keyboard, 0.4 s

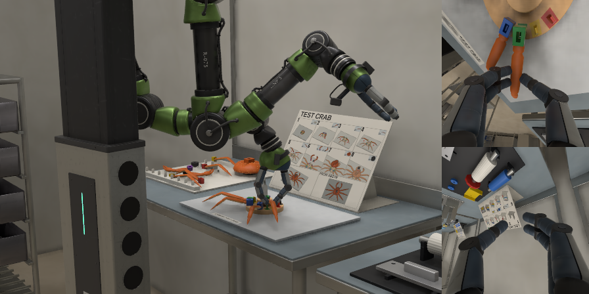R 405 207 1515, 71 71 -6, 2 6 100, 25, tips 0 -21 145, 12 20 147, -12 21 147. L 133 485 1764, -13 97 -21, 99 14 5, 10, tips 0 15 144, 12 -13 146, -12 -12 146. Base. Camera 1436, 0 18 98, 100 2 0

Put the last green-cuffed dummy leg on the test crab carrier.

L> f10 x10
